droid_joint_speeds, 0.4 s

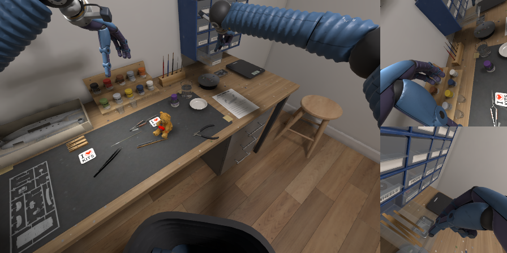R joints 105 17 -95 72 -129 76 -72, 1012 -7 201, 32 22 -92, 74 -66 11, 0, tips 17 29 144, 15 57 142, 6 32 76, -9 32 71. L joints 81 64 -44 128 70 -99 53, 608 331 293, 0 0 -100, -100 0 0, 116, tips 15 27 139, 23 -111 142, 6 -111 142, -10 -112 137. Torso joints 241. Camera 141 15 528, 66 11 -74, 14 -99 -2

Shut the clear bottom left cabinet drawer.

[-0.17, 0.33, 0.11, 0.43, -0.31, -0.32, 0.60, 1.00, 0.002, 0.001, -0.003, 0.000, 0.000, 0.000, 0.000, 0.001, 0.003, 0.000, 0.000, 0.000, 0.00, 0.00, 0.00, 0.00, 0.00, 0.01, 0.00, 0.00, 0.000, 0.000, 0.000, 0.000, 0.000, 0.000, 0.000, 0.000, 0.000, 0.000, 0.000, 0.000, 0.000]
